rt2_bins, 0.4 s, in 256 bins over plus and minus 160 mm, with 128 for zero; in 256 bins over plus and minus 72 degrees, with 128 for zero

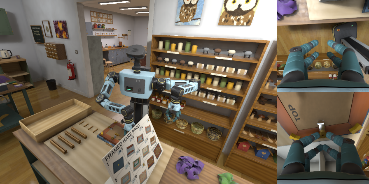R 460 100 63, 8 19 -98, -91 41 0, 13, tips 18 -14 130, 19 15 130, -19 5 127, -19 -5 127. L 320 372 212, 0 0 -100, -32 -95 0, 21, tips 18 19 131, 19 -19 131, -19 -19 131, -19 19 131. Base. Camera 1159 336 787, -87 -25 -42, -29 96 4

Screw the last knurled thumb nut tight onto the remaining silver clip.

0 132 123 128 128 128 82 255 128 128 128 128 128 128 128 128 128 128 128 128 128 128 128 128 128 128 207 128 128 128 128 128 128 128 128 128 128 128 128 128 128 128
